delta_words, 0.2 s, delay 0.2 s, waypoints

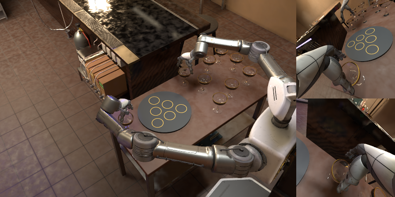R 183 1222 1409, 0 100 0, -63 0 77, 103, tips 9 -8 133, 25 110 136, 7 111 135, -11 112 131. L -189 1219 1017, 0 100 0, -35 0 -94, 104, tips 9 9 133, 25 -111 135, 6 -111 135, -11 -112 131. Base. Camera 1368, -4 73 68, 100 5 0

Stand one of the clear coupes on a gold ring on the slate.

R left 2 down 34 away 2 close 9t501507501i500498500m500495500r500495500 L right 1 away 1 tipaway 1 close 1t500500501i500501501m500500500r500498500 B500500500
